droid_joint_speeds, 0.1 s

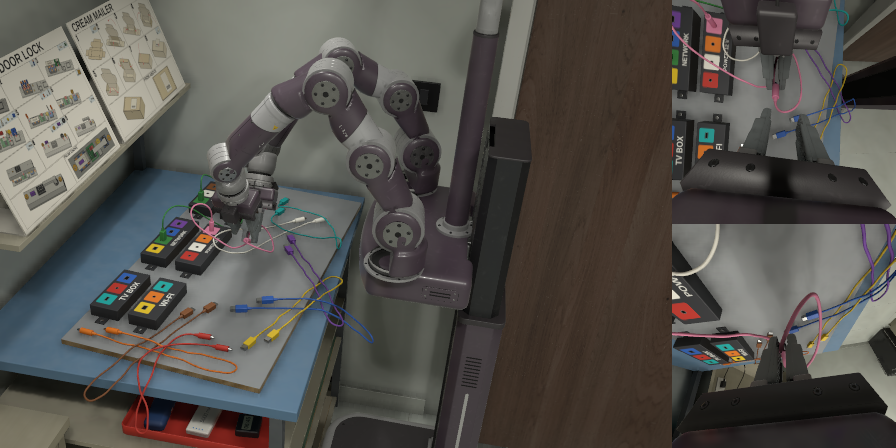R joints -20 25 24 99 60 36 -121, 419 64 136, 0 54 -84, -100 0 0, 12. L joints 5 26 -4 117 29 51 55, 409 134 202, -7 -39 -92, -99 15 1, 36. Torso joints 750. Base. Camera -19 1512 1074, 14 -85 -51, -98 -19 6

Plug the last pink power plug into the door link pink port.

[0.00, 0.00, 0.00, 0.00, 0.00, 0.00, 0.00, 0.91, -0.05, 0.09, 0.11, 0.04, 0.53, -0.22, -0.04, 0.61, 0.000, 0.000, 0.000, 0.00]
